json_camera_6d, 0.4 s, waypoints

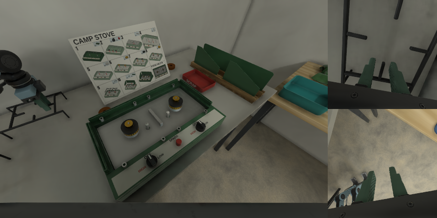R 646 -31 386, 0 65 76, 98 16 -15, 28. L -519 -16 556, 1 65 76, -51 -65 56, 28. Base. Head 0 49. Camera 1321, 0 -65 -76
{"right": {"position": [0.646, -0.031, 0.386], "rotation": [0.219, -0.740, 0.636, 0.976, 0.163, -0.146], "gripper": 0.028}, "left": {"position": [-0.519, -0.016, 0.556], "rotation": [-0.858, 0.394, -0.330, -0.514, -0.648, 0.563], "gripper": 0.028}, "base": [0.000, 0.000, 0.000], "head": [0.001, 0.857]}

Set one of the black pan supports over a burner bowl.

{"right": {"position": [0.646, -0.031, 0.386], "rotation": [0.219, -0.739, 0.637, 0.976, 0.164, -0.145], "gripper": 0.028}, "left": {"position": [-0.519, -0.016, 0.556], "rotation": [-0.858, 0.394, -0.330, -0.514, -0.647, 0.563], "gripper": 0.000}, "base": [0.000, 0.000, 0.000], "head": [0.003, 0.856]}
